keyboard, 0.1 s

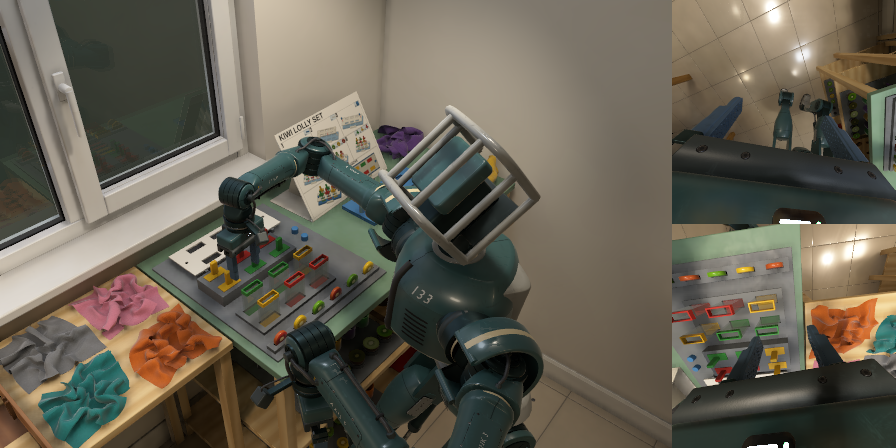R -212 920 1057, 0 100 0, -57 0 -82, 63. L -35 886 599, 0 100 0, -24 0 97, 110. Base. Camera 1136, 0 60 80, 100 0 0

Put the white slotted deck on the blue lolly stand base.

R> a5 f3 w14 e4
